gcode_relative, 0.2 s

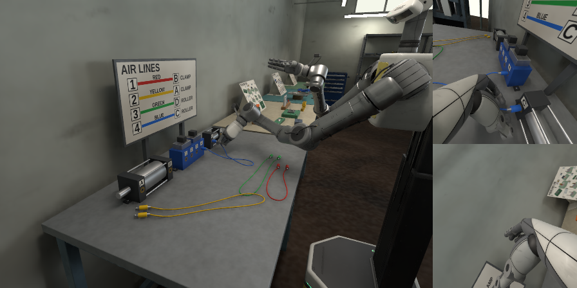R 590 -164 456, 74 65 17, 66 -75 3, 104, tips 9 -10 133, 25 112 135, 7 113 135, -11 113 131. L 808 93 51, 67 -16 -73, 2 -97 24, 12, tips 16 -30 122, 18 -71 123, 7 -47 77, -11 -43 71. Base. Camera 309 1232 490, 39 -86 -35, -91 -42 1

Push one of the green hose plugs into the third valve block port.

T1 G91 G1 X0.3 Y-0.1 Z-0.2
T2 G91 G1 X-18.3 Y-0.8 Z19.0 A0.7 B-1.3 C-3.3 S12.2
T2 M100 (index) 0.4 1.3 0.3
T2 M100 (middle) 0.1 -0.2 2.7
